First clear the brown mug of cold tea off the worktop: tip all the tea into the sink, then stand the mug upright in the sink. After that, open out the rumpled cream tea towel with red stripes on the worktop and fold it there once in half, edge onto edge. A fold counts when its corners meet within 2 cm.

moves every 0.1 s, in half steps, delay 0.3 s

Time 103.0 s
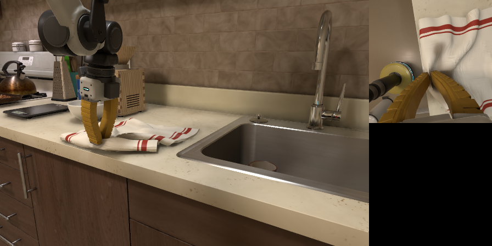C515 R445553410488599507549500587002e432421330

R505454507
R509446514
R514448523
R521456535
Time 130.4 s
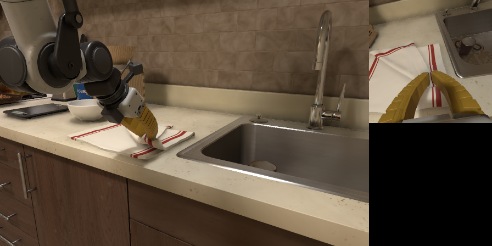C515 R477549412535572561587500450004e436420327

hold
R500496500
R496476491
R490454481
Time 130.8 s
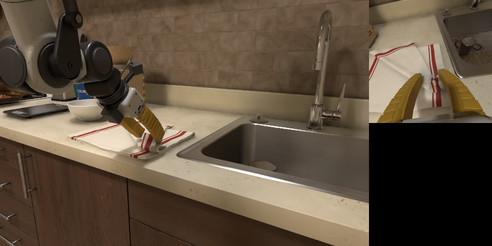C515 R477549412535572561587500450044e436420327

R484438478498496502500
R487436485494492501500
R494452509485480501500
R501470535475468501500
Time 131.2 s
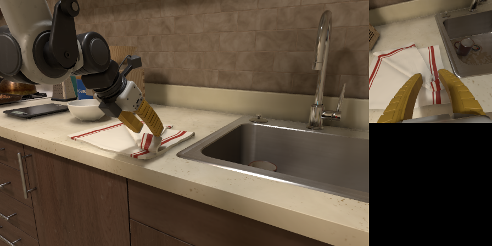C515 R475542409534572560587500450044e432413317

R507480553471462502500
R507484555471462504522
R505484552471460504500
R507486555469460504500
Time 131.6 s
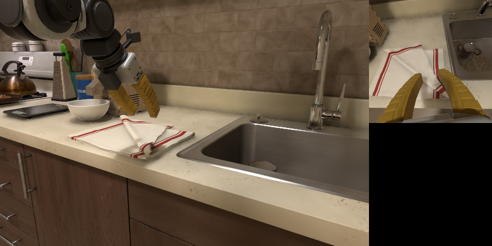C515 R474533413523581554594495467044e431410310

R507486555469460502500
R507486555469460502500
R506486548473462504500
R506488542475466503500
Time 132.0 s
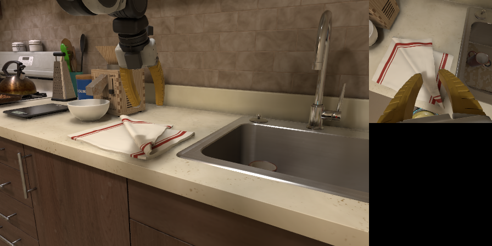C515 R476529425507593537600494498051e435415319

R505490534481476502500
R501494523487484501500
R502498511494492501500
hold
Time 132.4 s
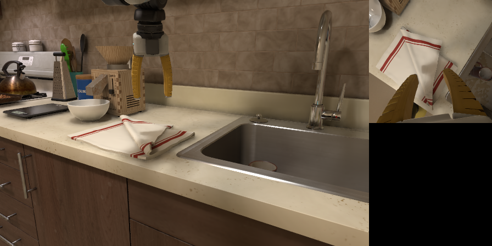C515 R477526435497598517597499526067e440424331

hold
hold
R506512520504508501475
R511526543506518499500
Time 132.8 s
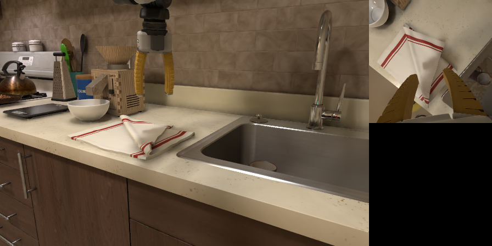C515 R477526437495599513595501531067e441426333

R519542567510528500500
R522550580512536500500
R527556587514540501500
R525558585514538501500
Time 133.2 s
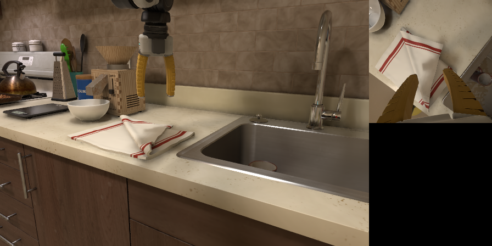C515 R479530443497599516598500522066e442431338

R519554563510528500500
R514552542508518500500
R507550524506510499500
R503548513
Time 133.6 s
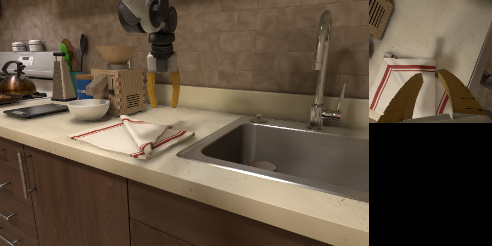C515 R484542461501597525600500495042e445446349

R502546509502502500500
R501542504500502500460
R500524500500500500460
R498508500500500500460
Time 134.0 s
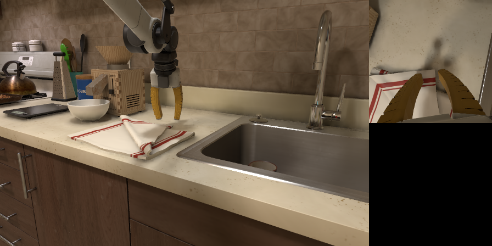C515 R486553466503596527599500488042e447453353

hold
R502502500500500500462
hold
hold
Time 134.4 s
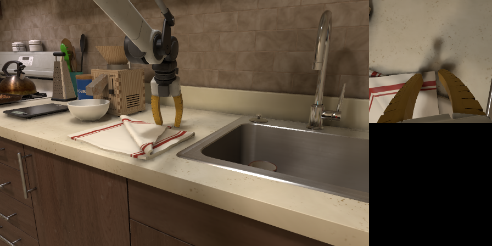C515 R486557466503596527599501488029e447455354

hold
hold
hold
R485480495498492500500
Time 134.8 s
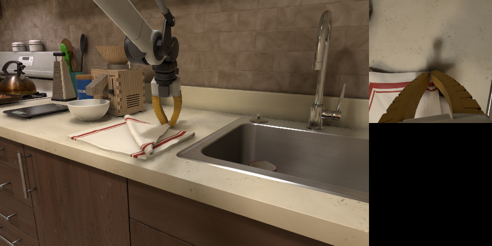C515 R486557466503596527599501488002e447455354

R470460488498482500500
R461446484498478500500
R459442481498476500500
R457444481498474500500
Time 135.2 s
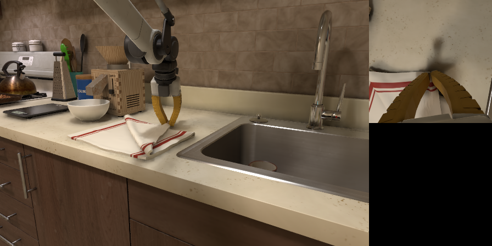C515 R484554465502596527600500492002e446451352

R453444480498472500500
R448450477496472499500
R444460476496470499500
R438470473496466501500
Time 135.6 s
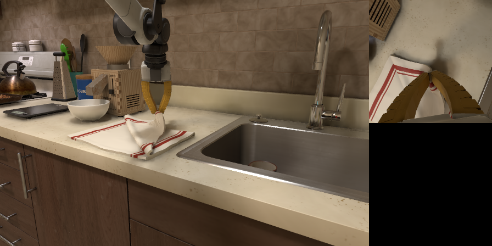C515 R475542461498597526599500510002e441441347

R435478470498464502500
R433488470498464500500
R433494470496464499500
R430500471496464499500
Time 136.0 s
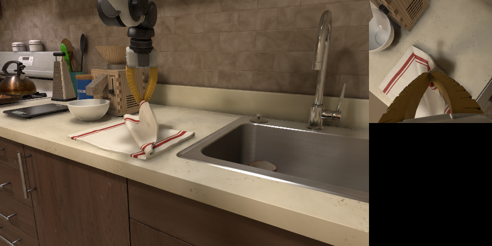C515 R462534456492597522594500534002e436433342

R432506472498466500500
R432516472498466500500
R437524477498468500500
R439536481498470502500
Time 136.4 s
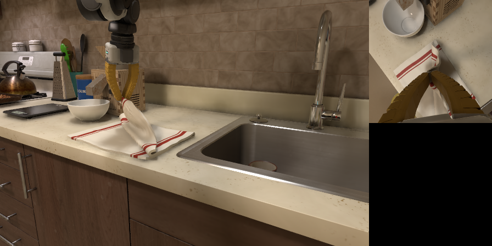C515 R447533449488598518582499557002e431428338

R441544481498472502500
R444546484498474500500
R450548487500476500500
R453544488500478502500
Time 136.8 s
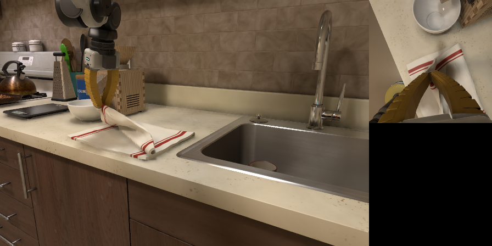C515 R433539444484598514566500575002e427428340

R463534490500482502500
R477520493
hold
hold
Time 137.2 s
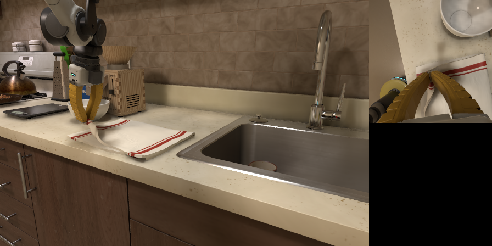C515 R422549441482598511553500585002e423431343

R502500500
hold
hold
R496506501
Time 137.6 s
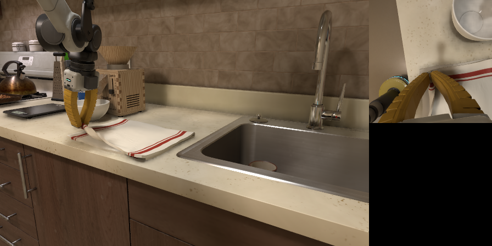C515 R420551440482598511550500586002e423431343

R493510503500498500540
R495508503500498500540
R498502502500500500540
R500500500500500500540
